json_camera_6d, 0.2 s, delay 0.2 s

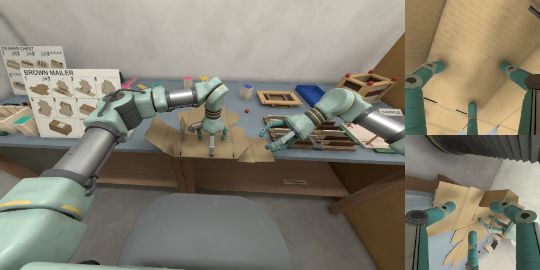R 257 32 523, -71 55 44, -70 -60 -38, 68, tips 0 -42 147, 36 21 147, -36 21 147. L 40 33 603, 1 71 70, -84 -38 39, 103, tips 0 60 147, 52 -30 147, -51 -30 147. Base. Head 3 45. Camera 465, 0 -71 -71
{"right": {"position": [0.257, 0.032, 0.523], "rotation": [-0.054, 0.575, -0.816, -0.703, -0.602, -0.377], "gripper": 0.068, "thumb": [0.000, -0.042, 0.147], "index": [0.036, 0.021, 0.147], "middle": [-0.036, 0.021, 0.147]}, "left": {"position": [0.040, 0.033, 0.603], "rotation": [-0.545, 0.592, -0.593, -0.838, -0.376, 0.395], "gripper": 0.103, "thumb": [0.000, 0.060, 0.147], "index": [0.052, -0.030, 0.147], "middle": [-0.051, -0.030, 0.147]}, "base": [0.000, 0.000, 0.000], "head": [0.051, 0.781]}

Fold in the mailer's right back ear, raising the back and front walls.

{"right": {"position": [0.226, 0.024, 0.558], "rotation": [-0.297, 0.099, -0.950, -0.543, -0.835, 0.083], "gripper": 0.067, "thumb": [0.000, -0.042, 0.147], "index": [0.037, 0.021, 0.147], "middle": [-0.036, 0.021, 0.147]}, "left": {"position": [0.039, 0.041, 0.610], "rotation": [-0.544, 0.590, -0.596, -0.839, -0.384, 0.386], "gripper": 0.107, "thumb": [0.000, 0.060, 0.146], "index": [0.052, -0.031, 0.148], "middle": [-0.056, -0.032, 0.147]}, "base": [0.000, 0.000, 0.000], "head": [0.049, 0.781]}
